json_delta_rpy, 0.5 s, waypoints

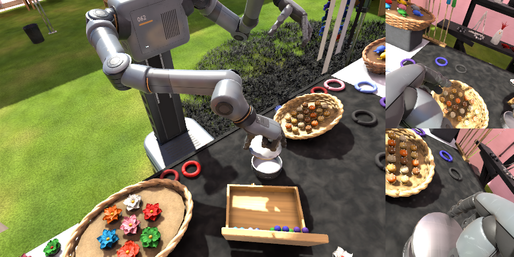R 742 -1 101, 0 1 -100, 67 74 1, 64, tips 16 -8 123, 29 101 125, 6 45 65, -13 42 58. L 528 300 276, 32 -69 -66, -81 -55 18, 96, tips 17 13 122, 29 -106 124, 6 -107 125, -18 -107 121. Camera 1076 -382 662, -66 31 -68, 53 84 -14

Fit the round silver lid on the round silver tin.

{"right": {"position": {"x": 14.7, "y": -4.3, "z": 2.6}, "rotation": {"roll": 0.1, "pitch": -0.7, "yaw": -3.5}, "grip": 0.51, "thumb": {"thumb_x": 1.1, "thumb_y": 9.0, "thumb_z": 2.0}, "index": {"index_x": -0.9, "index_y": -7.7, "index_z": 1.7}, "middle": {"middle_x": 0.0, "middle_y": 0.0, "middle_z": -0.1}, "ring": {"ring_x": 0.1, "ring_y": 0.0, "ring_z": -0.1}}, "left": {"position": {"x": 0.0, "y": -0.1, "z": -0.1}}}
